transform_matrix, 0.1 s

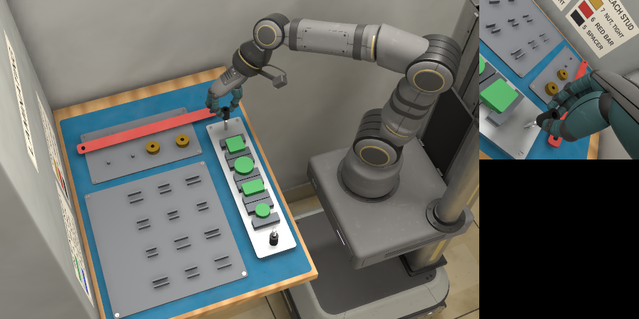R 366 -154 903, 0 0 -100, 100 0 0, 11, tips 13 27 104, 20 51 105, 5 51 106. Base. Camera 614 655 1980, -18 -52 -83, -94 33 0
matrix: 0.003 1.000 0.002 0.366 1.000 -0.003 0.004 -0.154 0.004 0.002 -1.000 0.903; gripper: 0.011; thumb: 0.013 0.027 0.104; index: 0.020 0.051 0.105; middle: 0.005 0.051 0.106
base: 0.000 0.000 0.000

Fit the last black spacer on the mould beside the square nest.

matrix: 0.003 1.000 0.002 0.366 1.000 -0.003 0.004 -0.154 0.004 0.002 -1.000 0.900; gripper: 0.000; thumb: 0.013 0.035 0.102; index: 0.019 0.048 0.105; middle: 0.005 0.045 0.104
